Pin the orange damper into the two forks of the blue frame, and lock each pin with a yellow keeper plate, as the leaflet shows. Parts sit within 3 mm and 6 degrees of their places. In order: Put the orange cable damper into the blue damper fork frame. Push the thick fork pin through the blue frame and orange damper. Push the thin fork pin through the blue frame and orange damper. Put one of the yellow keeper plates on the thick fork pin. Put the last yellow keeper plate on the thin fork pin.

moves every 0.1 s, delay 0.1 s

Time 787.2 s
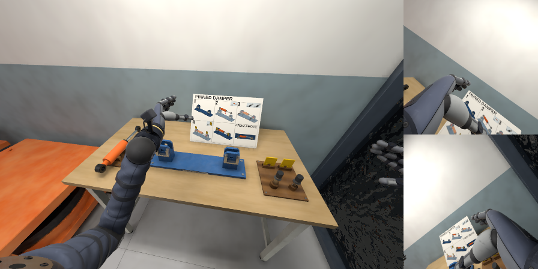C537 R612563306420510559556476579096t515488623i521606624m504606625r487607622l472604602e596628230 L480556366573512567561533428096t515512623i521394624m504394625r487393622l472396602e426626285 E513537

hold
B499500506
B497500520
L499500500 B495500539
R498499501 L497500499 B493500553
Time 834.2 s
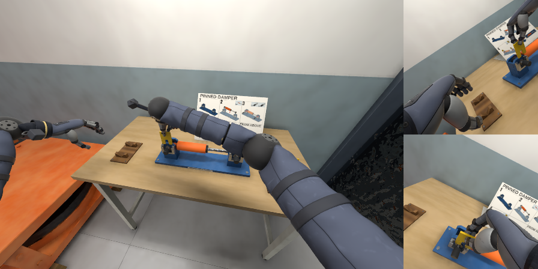C537 R457592374476597509517495598000t515540624i523554626m506555625r490542556l478541551e538560312 L383591362525593526464534413062t515491624i521414625m504415625r487414621l473412609e375591262 E501537

hold
R500500500
hold
hold
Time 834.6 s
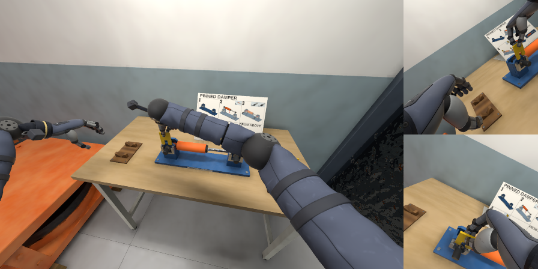C537 R456592374475596509517495598000t515540624i523554626m506554625r490542556l478541551e537560312 L383591362525593525464534413062t515491624i521414625m504415625r487414621l473412609e375591262 E501537

R500501500500501501500
R500504499500503501500
R500505499500503501500e500498500
R500505500501503501500e502497500
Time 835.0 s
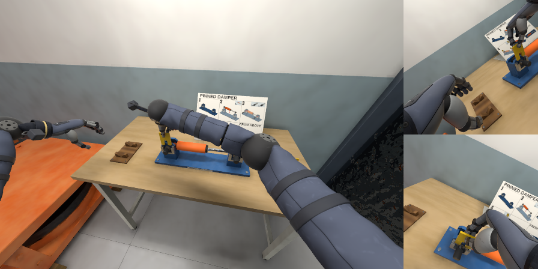C537 R456594374475596510520495598000t515540624i523554626m506554625r490542556l478541551e537560312 L383591362525593525464534413062t515491624i521414625m504415625r487414621l473412609e375591262 E501537

R501504500e500498501
R500505500e500498500
R501504501e502498500
R501502503e501495500
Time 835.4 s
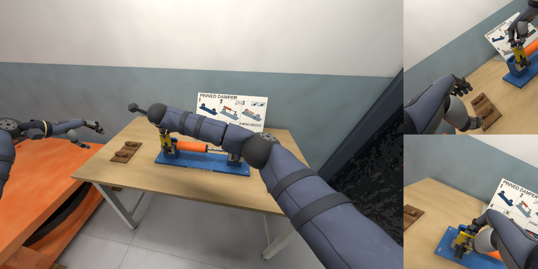C537 R456596375474596511522495597000t515540624i523554626m506554625r490542556l478541551e537559312 L383591362525593525464534413062t515491624i521414625m504415625r487414621l473412609e375591262 E501537

R501501504e499496500
R501501503e500496500
R500504501e500497500
R500505500e500499500
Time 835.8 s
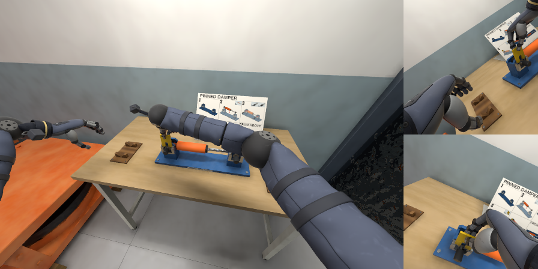C537 R456597376474596511522494597000t515540624i523554626m506554625r490542556l478541551e537558312 L383591362525593525464534413062t515491624i521414625m504415625r487414621l473412609e375591262 E501537

R500505498e501501500
R501506498
R500505498
R500505499
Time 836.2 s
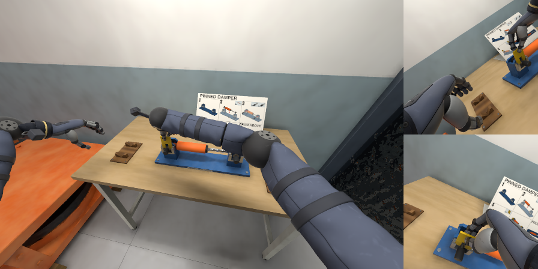C537 R456600375474596511522494597000t515540624i523554626m506555625r490542556l478541551e538559312 L383591362525593525464534413062t515491624i521414625m504415625r487414621l473412609e375591262 E501537

R500505499
R500505499
R500505500
R500505500
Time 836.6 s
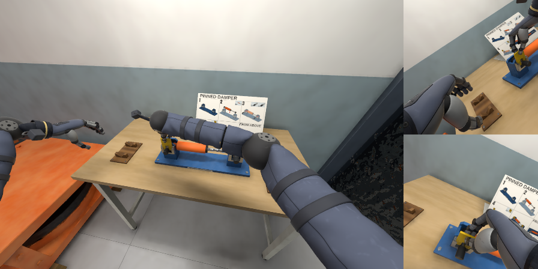C537 R456602375474596511522494597000t515540624i523554626m506555625r490542556l478541551e538560312 L383591362525593525464534413062t515491624i521414625m504415625r487414621l473412609e375591262 E501537

R500505499
R500505499
R501506500
R501505500
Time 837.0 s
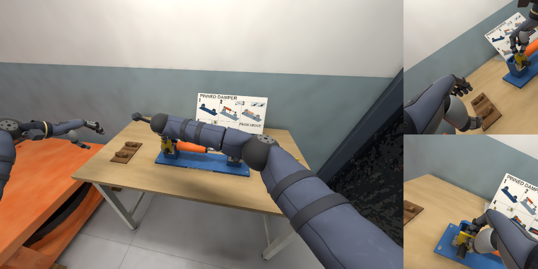C537 R456605375474596511522494597000t514540624i523554626m506555625r490542556l478541551e538562312 L383591362525593525464534413062t515491624i521414625m504415625r487414621l473412609e375591262 E501537

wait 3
Rt502512496i499493497m500494497
Rt500502500i500499500m500499500
Rt500499500i500501500m500501500
Rt500498500i500503500m500503500
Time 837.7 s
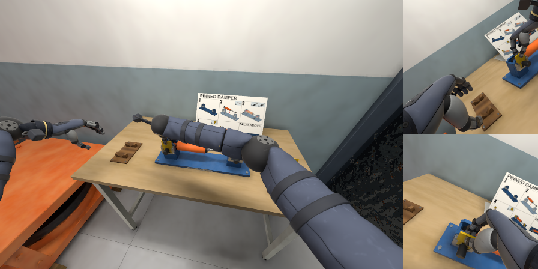C537 R456605375474596511522494597002t514538625i524555626m506555625r490542556l478541551e538562312 L383591363525593526464534413062t515491624i521414625m504415625r487414621l473412609e375591262 E501537

Rt500497500i500504500m500504500
Rt500495500i500507500m500505500r500499501l500499501
R500500500i500505500r500497503l500499504
Rr500499506l500499503
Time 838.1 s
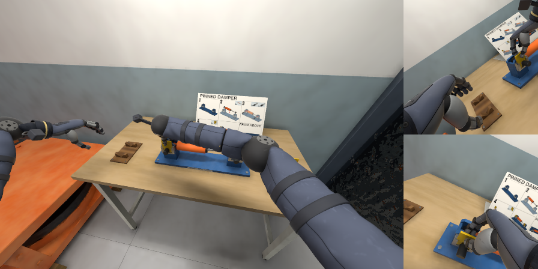C537 R456606375474596511522495597011t514534625i523560626m506560625r490541557l478541552e538562312 L383591362525593525464534413062t515491624i521414625m504415625r487414621l473412609e375591262 E501537

Rt501499500r500499505l501499506
Ri500499500
R500496500t501499500i500500499m500501500r500500502l501499504
R500485500r500500502
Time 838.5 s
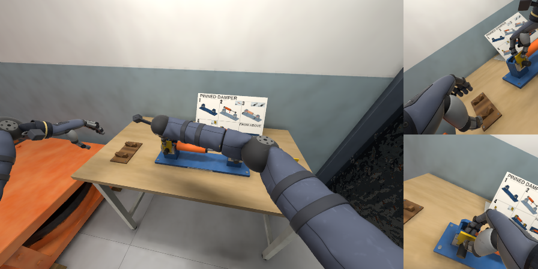C537 R456606375474596511522495597013t515533625i523561626m506561625r490540563l479540558e538562312 L383591362525593526464534413062t515491624i521414625m504415625r487414621l473412609e375591262 E501537

R502474499i500501500r500500502
R507465499r500500502l500500501e506479502 Le500500501
R518466499499500498500e515471503
R534477498498500496500e529474504
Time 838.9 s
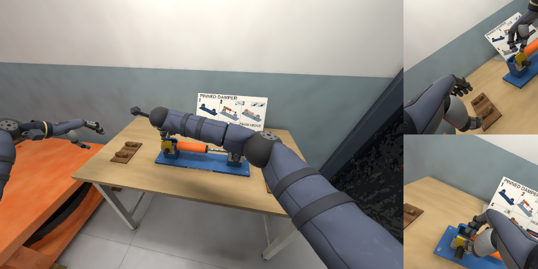C537 R458594375474596511522494597015t515532625i523562626m506562625r490540565l479539559e541553313 L383591362525593525464534413062t515491624i521414625m504415625r487414621l473412609e375591262 E501537

R546490497498499494500r500500501e540488504
R552496496498499494500e545500503
R553498496498500494500e543501501
R553499497498500493500e542497498
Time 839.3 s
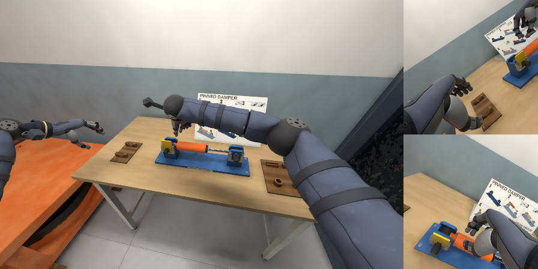C537 R478589373482598509521495598015t515532625i523562626m506562625r490540566l479539560e559551314 L383591362525593525464534413062t515491624i521414625m504415625r487414621l473412609e375591262 E501537

R552499496498499493500e540495496
R552499496497499493500
R553499497497500494500
R553498497498500494500
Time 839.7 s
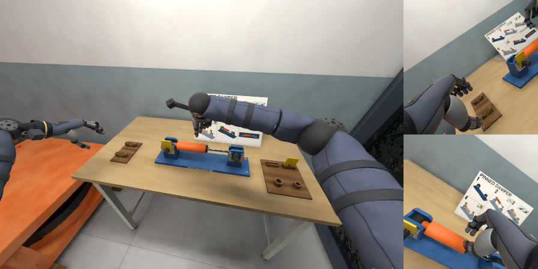C537 R501589372492599506520496598015t515532625i523562626m506562625r490540566l479539560e577549312 L383591362526593526464534413062t515491624i521414625m504415625r487414621l473412609e375591262 E501537

R552498496498499493500e536494488
R552498496498499493500e536494486
R552499496498500493500e534497485
R552501496498500494500e532499484
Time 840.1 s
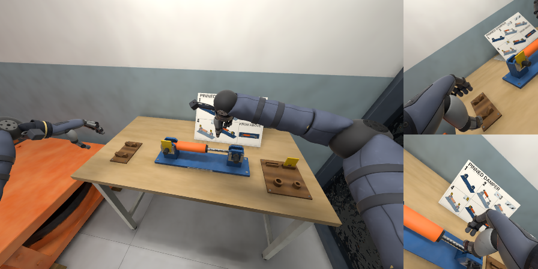C537 R524588371501600504518496598015t515532625i523562626m506562625r490540566l479539560e592548306 L383591362525593525464534413062t515491624i521414625m504415625r487414621l473412609e375591262 E501537

R552502496498500494500e532500482
R552503497498500493500e530499481
R552505497498499493500
R551506496498499494500
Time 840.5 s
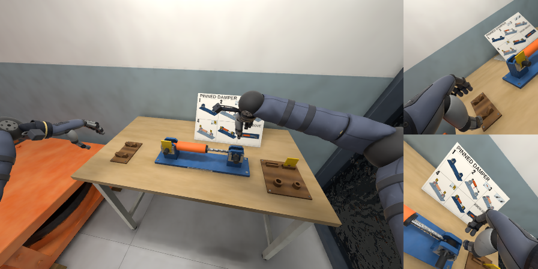C537 R546589369511599501518497598015t515532625i523562626m506562625r490540566l479539560e606548297 L383591362525593526464534413062t515491624i521414625m504415625r487414621l473412609e375591262 E501537

R551508496498500494500
R551511496498500494500
R551513497498500493500e522502478
R551514497498500493500
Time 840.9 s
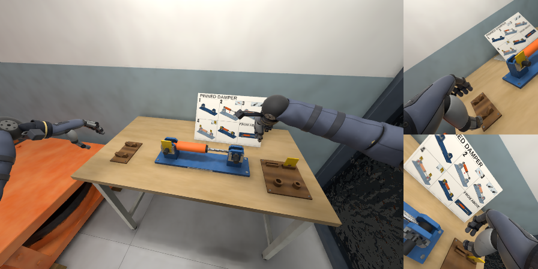C537 R569593367520598498517498599015t515532625i523562626m506562625r490540566l479539560e616550288 L383591362525593526464534413062t515491624i521414625m504415625r487414621l473412609e375591262 E501537

R550514497499500494500
R549516496499499494500
R550516496498499494500
R550516496498500494500e514505480
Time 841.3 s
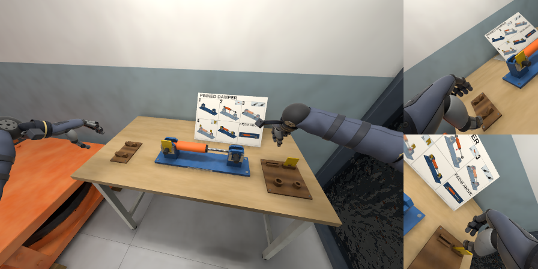C537 R591599366529596496516499599015t515532625i523562626m506562625r490540566l479539560e624553279 L383591362525593526464534413062t515491624i521414625m504415625r487414621l473412609e375591262 E501537

R546518497499500494500e511503483
R537525497499500495500
R526528498499500497500
R513526500
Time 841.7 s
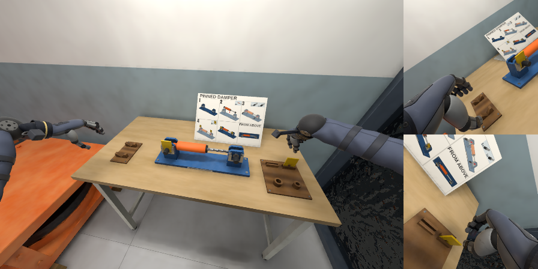C537 R609609365536593494516500599015t515532625i523562626m506562625r490540566l479539560e628556273 L383591363525593526464534413062t515491624i521414625m504415625r487414621l473412609e375591262 E501537

R504519500
R499509500
hold
hold
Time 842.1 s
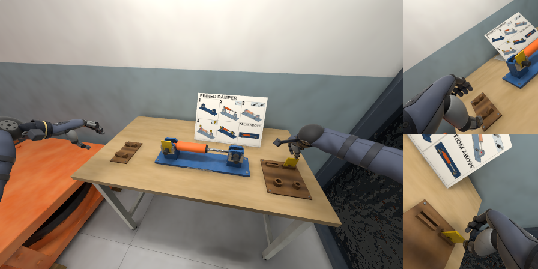C537 R611616365536593494516500599015t515532625i523562626m506562625r490540566l479539560e628557273 L383591362525593525464534413062t515491624i521414625m504415625r487414621l473412609e375591262 E501537

hold
R501508499
R502516499501500499500
R502519499
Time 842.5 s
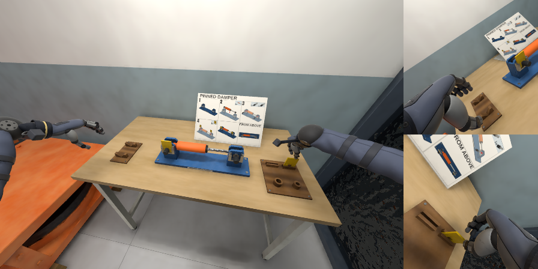C537 R611618364537593494516500599015t515532625i523562626m506562625r490540566l479539560e628559273 L383591362525593526464534413062t515491624i521414625m504415625r487414621l473412609e375591262 E501537

R500516500
R499509500
R500503500
hold
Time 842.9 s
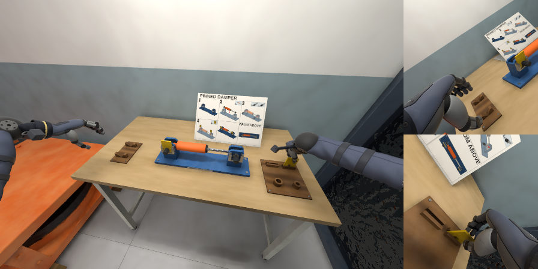C537 R612623364537593495516499599015t515532625i523562626m506562625r490540566l479539560e628560273 L383591362525593526464534413062t515491624i521414625m504415625r487414621l473412609e375591262 E501537

Rt500505500i500495500m500496500
Rt500506500i500494500m500495500
Rt500506500i500494500m500495500
Rt500506500i500494500m500494500
Rt500506500i500494500m500495500
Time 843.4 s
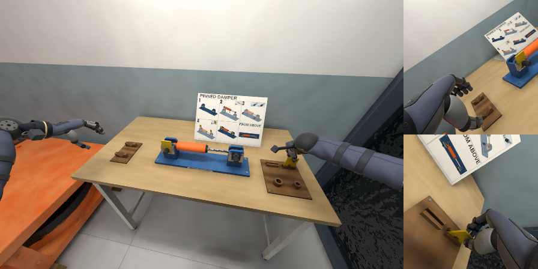C537 R612623364537593495516499599004t515537625i524556626m506557626r490540566l479539560e628560273 L383591362525593525464534413062t515491624i521414625m504415625r487414621l473412609e375591262 E501537

Rt500501499i500498499m500494499
Rt500508497i499496498m500498498
Rt501516494i498493497m500495497r500501498l500500498
Rt502523491i498490496m499493495r500500497l501500497
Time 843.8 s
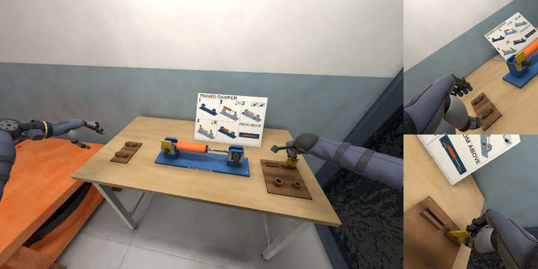C537 R612623364537593495516499599001t515538625i524554626m506554625r490540566l479539560e628560273 L383591362525593525464534413062t515491624i521414625m504415625r487414621l473412609e375591262 E501537

Rt502523491m499491495
R500498499i497489495r500500497l501501497
R500490499r500500497
R499481500t502521492l500500498
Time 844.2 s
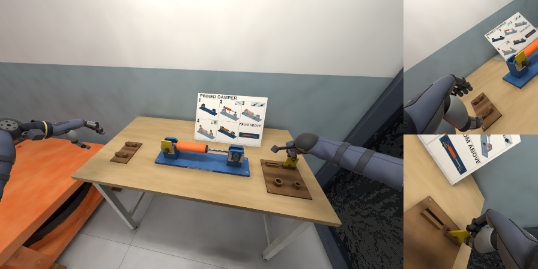C537 R612623364537593494516499599000t515540624i524554626m506554625r490540562l479540556e628560273 L383591362525593525464534413062t515491624i521414625m504415625r487414621l473412609e375591262 E501537

R497471499i498489496r500500497l500500498
R492466498e501487501
R479465496r500501497l500501498e497487505
R465469494e494489510
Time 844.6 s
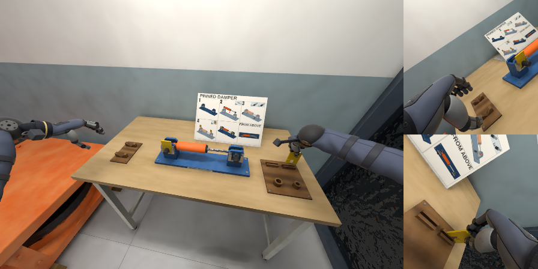C537 R609611364537593495516499599000t515540625i524554626m506555625r490540559l479540554e628555273 L383591362525593525464534413062t515491624i521414625m504415625r487414621l473412609e375592262 E501537

R457474492501501500500e492492513
R455478491r500501498l500501498e489492517
R454481491501500499500e487492519
R453481491501500499500e484489521
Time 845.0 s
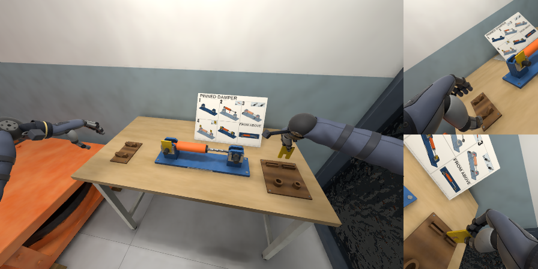C537 R591600360537593496517498599000t515540625i524554626m506554625r490541557l478541552e624552279 L383592362525593525464533413062t515491624i521414625m504415625r487414621l473412609e375592262 E501537

R453482491501500500500t503521491r499502499
R453481492501500500500
R453482492501501500500
R452484494
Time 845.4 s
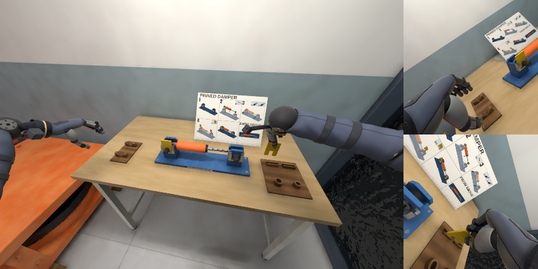C537 R571591357538592498517495599000t515540625i524554626m506555625r490543556l478542551e615547289 L383591362525593525464534413062t515491624i521414625m504415625r487414621l473412609e375591262 E501537

R451489500e468491528
R451495506500500500500e463490528 L500500500
R455501509
R461506509
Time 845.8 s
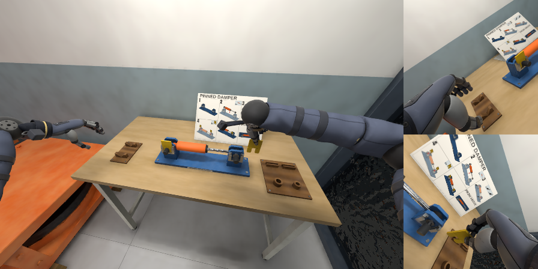C537 R550588357538592498517495598000t515540624i524554626m506555625r490543556l478542551e599545301 L383591362525593526464534413062t515491624i521414625m504415625r487414621l473412609e375591262 E501537

R472510509
R484512506
R494508503
hold
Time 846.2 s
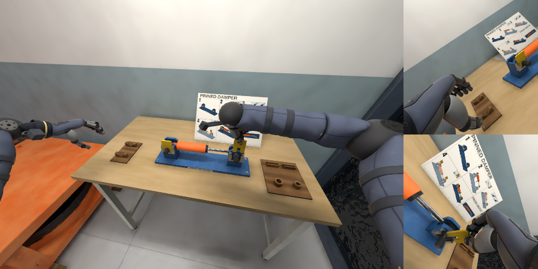C537 R539592360538592498517495598000t515540624i524554626m506555625r490543556l478542551e592547306 L383591362525593525464534413062t515491624i521414625m504415625r487414621l473412609e375591262 E501537

hold
hold
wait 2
R501502500500499501500
R502504500500499502500
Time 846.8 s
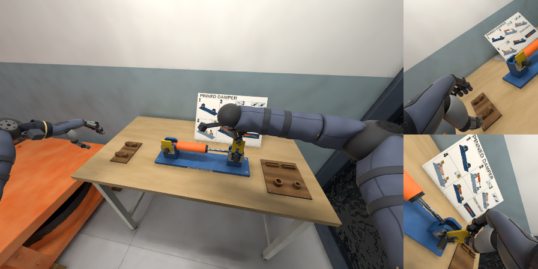C537 R539593360538593498517495598000t515540624i524554626m506555625r490543556l478542551e592547306 L383591362525593525464534413062t515491624i521414625m504415625r487414621l473412609e375591262 E501537

R502505501500499502500
R501504501
R500505500
R500505500
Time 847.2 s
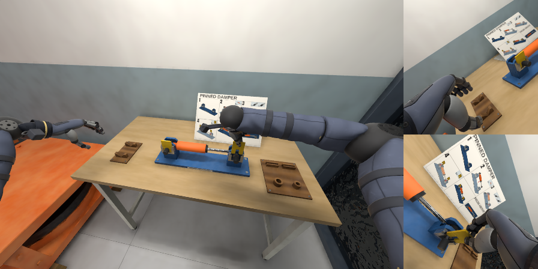C537 R540595361536593499516495599000t515540624i524554626m506555625r490543556l478542551e593549305 L383591362525593525464534413062t515491624i521414625m504415625r487414621l473412609e375591262 E501537

R500503502
R501501504
R501501504
R501503502
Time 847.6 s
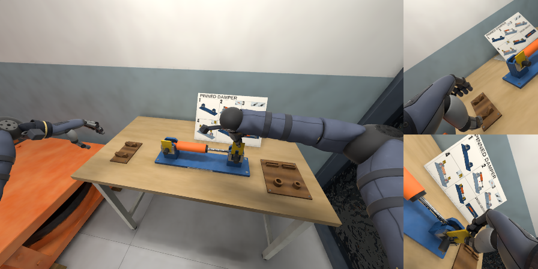C537 R540596362536593499516495599000t515540624i524554626m506555625r490543556l478542551e593549305 L383591362525593525464534413062t515491624i521414625m504415625r487414621l473412609e375591262 E501537

R500505500
R500506499
R500505498
R500505498
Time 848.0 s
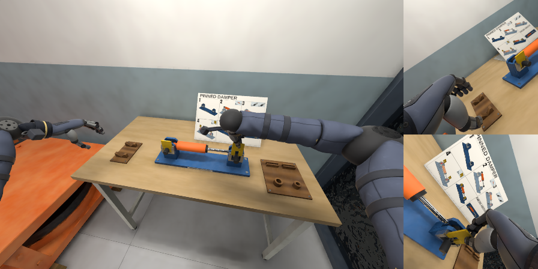C537 R540599362536593499516495599000t515540624i524554626m506555625r490543556l478542551e593551305 L383591362525593525464534413062t515491624i521414625m504415625r487414621l473412609e375591262 E501537

R500505499
R500505499
R500505499
R500506499t503520492i497488495
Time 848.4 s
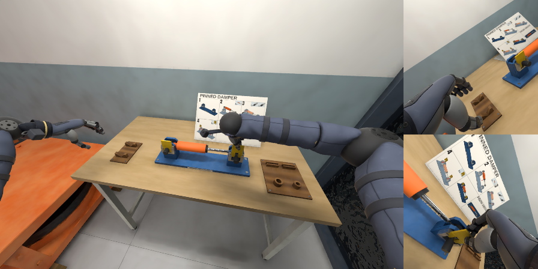C537 R540601362536593499516495599000t515540624i524554626m506555625r490543556l478542551e593552305 L383591362525593525464534413062t515491624i521414625m504415625r487414621l473412609e375591262 E501537

R500506500
R500505500
R499505500
R499505499e500499500
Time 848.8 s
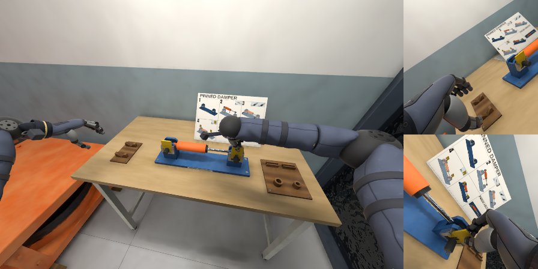C537 R540604362536593499516495599000t515540624i523554626m506555625r490543556l478542551e593553306 L383591362525593525464534413062t515491624i521414625m504415625r487414621l473412609e375591262 E501537

R500505499
hold
hold
Rt502515494i498491496m500493497
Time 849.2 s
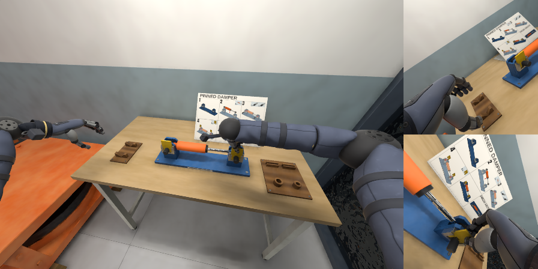C537 R540605362536593499516495599000t515540624i523554626m506555625r490543556l478542551e593553306 L383591363525593526464534413062t515491624i521414625m504415625r487414621l473412609e375591262 E501537

Rt501505498i500497499m500498499
Rt500499500i500501500m500501500
Rt500498500i500502500m499502500
Rt500497500i500503500m500504500
Rt500496500i500504500m500504500
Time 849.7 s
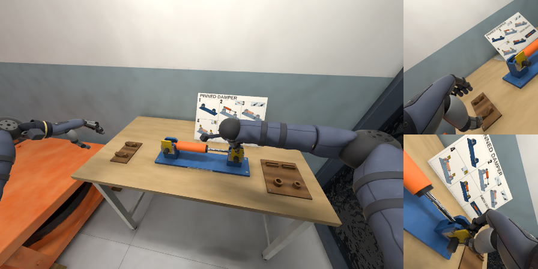C537 R540605362536593499516495599004t515537625i523556626m506556625r490543556l478542551e593553306 L383591363525593526464534413062t515491624i521414625m504415625r487414621l473412609e375591262 E501537

Rt500495500i500505500m500504500r500498504l500498504
Rt500497500r500499504l500499503
R500500500m500501500r500498507l501498506
Rl501499504
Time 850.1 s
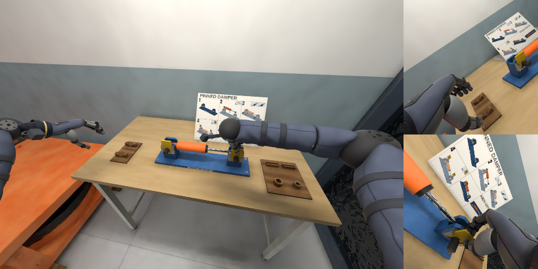C537 R540605362536593499516495599013t515533625i523561626m506561625r490542559l478540554e593553306 L383591362525593526464534413062t515491624i521414625m504415625r487414621l473412609e375591262 E501537

R500498500t500499500m500501500r500500504l500500503
R500489500r500500502l500500502
R500477499r500500502
R502466496
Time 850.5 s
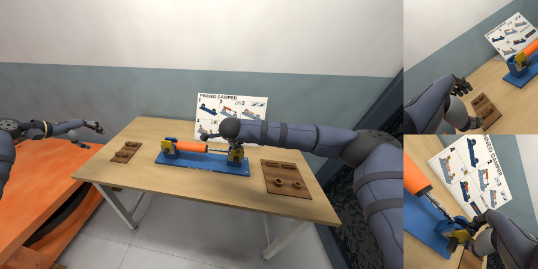C537 R540602362536593499516495599014t515532625i523561626m506562625r490541564l478539558e593551305 L383591362525593525464534413062t515491624i521414625m504415625r487414621l473412609e375591262 E501537

R505460490t500496500i500503500m500503500r500500502l501500501
R512462478t500488500i500512500m500512500e515479489
R518468467499500500500t500488500i500512500m500512500e523478483
R520473462e524473479
